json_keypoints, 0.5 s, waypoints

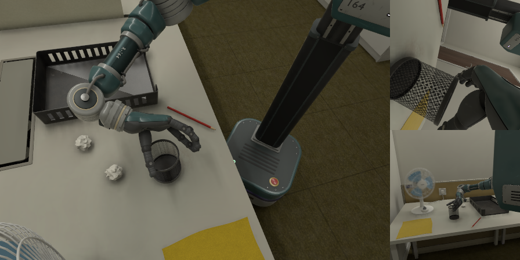R 518 -231 108, 39 82 -42, -90 43 1, 96, tips 15 -12 123, 21 101 126, 4 101 125, -13 101 122, -28 101 104. Camera 726 -104 614, -50 -20 -84, -48 88 7
{"arm": {"points": [471.9, -329.2, 158.6, 570.7, -255.7, 107.6, 466.0, -205.8, 108.6], "thumb": [14.8, -11.9, 122.8], "index": [20.6, 101.3, 125.7], "middle": [3.9, 100.9, 125.5], "ring": [-12.7, 101.2, 121.8], "little": [-27.7, 100.8, 103.8]}}

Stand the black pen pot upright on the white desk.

{"arm": {"points": [467.0, -340.1, 192.2, 565.6, -266.4, 141.2, 460.8, -216.7, 142.3], "thumb": [14.8, -12.9, 123.1], "index": [20.5, 105.5, 124.3], "middle": [3.9, 105.7, 125.4], "ring": [-12.7, 107.2, 121.8], "little": [-27.6, 102.1, 103.0]}}
